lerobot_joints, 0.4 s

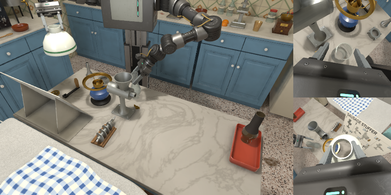R joints 111 51 -81 115 -71 3 -60, 570 -228 445, 51 42 -75, 63 -78 0, 57. L joints 81 49 -105 121 -30 -15 -98, 479 135 148, 27 -61 -75, -91 -41 1, 79. Torso joints 797. Camera 1358 401 778, -74 -16 -65, -22 98 1
{"right_j1.pos": 110.7, "right_j2.pos": 51.3, "right_j3.pos": -80.6, "right_j4.pos": 114.8, "right_j5.pos": -70.7, "right_j6.pos": 3.2, "right_j7.pos": -59.6, "right_grip.pos": 52, "left_j1.pos": 80.6, "left_j2.pos": 48.5, "left_j3.pos": -105.4, "left_j4.pos": 121.0, "left_j5.pos": -30.3, "left_j6.pos": -15.5, "left_j7.pos": -97.6, "left_grip.pos": 72, "t1.pos": 796.9}

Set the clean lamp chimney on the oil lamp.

{"right_j1.pos": 110.8, "right_j2.pos": 51.4, "right_j3.pos": -80.5, "right_j4.pos": 114.9, "right_j5.pos": -70.7, "right_j6.pos": 3.3, "right_j7.pos": -59.5, "right_grip.pos": 44, "left_j1.pos": 80.6, "left_j2.pos": 48.6, "left_j3.pos": -105.3, "left_j4.pos": 121.1, "left_j5.pos": -30.4, "left_j6.pos": -15.5, "left_j7.pos": -97.5, "left_grip.pos": 31, "t1.pos": 797.0}
